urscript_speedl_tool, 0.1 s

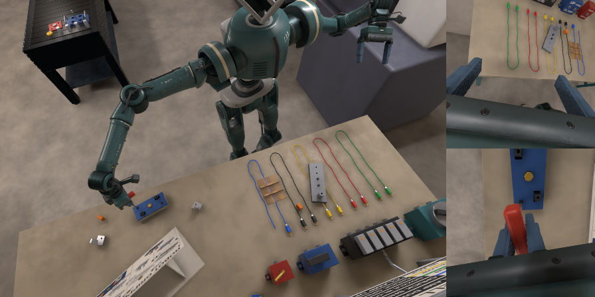R -439 897 288, 0 100 -1, 65 -1 -76, 16. L 550 704 786, -6 68 -73, -97 -23 -13, 110. Base. Camera 1025, -6 87 50, 100 7 0

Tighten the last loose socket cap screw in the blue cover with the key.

speedl(in_tool([0.000, -0.001, 0.000, -0.05, 0.00, 0.34]), a=5) # right
rq_move(255) # right
speedl(in_tool([0.000, 0.000, 0.000, 0.00, 0.00, 0.00]), a=5) # left
rq_move(0) # left
set_base([0.000, 0.000, 0.00])
